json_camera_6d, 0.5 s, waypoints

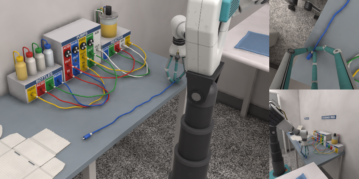R 198 -45 1880, -3 84 55, -78 -36 51, 9, tips 0 -8 201, 9 7 201, -10 8 200. Base. Camera 1795, 3 -83 -55
{"arm": {"position": [0.198, -0.045, 1.880], "rotation": [-0.620, 0.416, -0.666, -0.784, -0.360, 0.505], "gripper": 0.009, "thumb": [0.000, -0.008, 0.201], "index": [0.009, 0.007, 0.201], "middle": [-0.010, 0.008, 0.200]}, "base": [0.000, 0.000, 0.000]}

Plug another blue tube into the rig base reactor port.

{"arm": {"position": [0.199, -0.064, 1.868], "rotation": [-0.619, 0.417, -0.665, -0.784, -0.360, 0.505], "gripper": 0.000, "thumb": [0.000, 0.002, 0.197], "index": [-0.001, 0.000, 0.197], "middle": [-0.002, 0.002, 0.197]}, "base": [0.000, 0.000, 0.000]}
